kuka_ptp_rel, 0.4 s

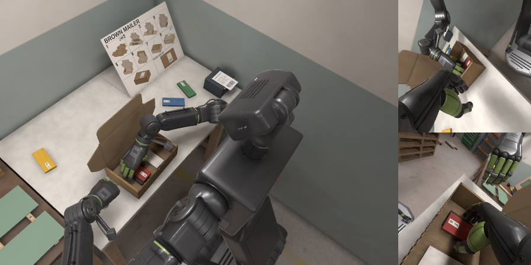R joints 41 12 -62 93 61 -68 -31, 375 93 826, -1 2 -100, -5 100 2, 64, tips 15 8 125, 21 89 125, 4 85 125, -13 85 122, -27 85 110. L joints 33 86 -54 125 100 -40 -70, 352 265 909, 33 1 -94, -1 100 1, 30, tips 15 -24 124, 21 -69 125, 4 -69 126, -13 -70 122, -28 -72 109. Torso joints 450. Base. Camera -14 417 1883, 24 -50 -83, -80 -59 13

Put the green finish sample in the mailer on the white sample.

R: PTP_REL {A1 2.44, A2 0.15, A3 1.27, A4 3.45, A5 1.16, A6 -3.53, A7 3.35}
R: GRIP(60.6)
R: SET_thumb({thumb_x 0.0, thumb_y 1.0, thumb_z 0.0})
R: SET_index({index_x 0.0, index_y -3.5, index_z -0.1})
R: SET_little({little_x -0.1, little_y 1.0, little_z -0.4})
L: GRIP(29.9)
